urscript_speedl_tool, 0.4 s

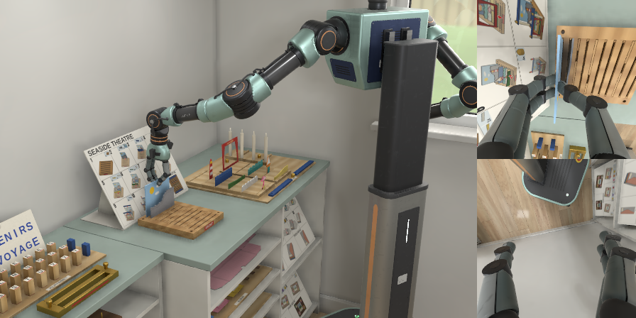R 658 812 2202, 0 100 0, -80 0 60, 126, tips 0 -75 146, 12 74 147, -12 74 147. L -285 745 1944, -9 99 6, 87 10 -49, 0, tips 0 8 145, 12 -6 146, -12 -6 146. Base. Camera 882, 0 32 95, 100 0 0

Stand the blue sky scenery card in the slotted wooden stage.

speedl(in_tool([0.000, 0.000, 0.000, 0.00, 0.00, 0.00]), a=5) # right
rq_move(0) # right
set_thumb([0.000, 0.000, 0.000]) # right
set_index([0.000, 0.000, 0.000]) # right
set_middle([0.000, 0.000, 0.000]) # right
speedl(in_tool([0.000, 0.001, 0.000, 0.00, 0.00, 0.00]), a=5) # left
rq_move(251) # left
set_thumb([0.000, 0.082, 0.051]) # left
set_index([0.000, -0.070, 0.037]) # left
set_middle([0.000, -0.069, 0.037]) # left
set_base([0.000, 0.000, 0.000])
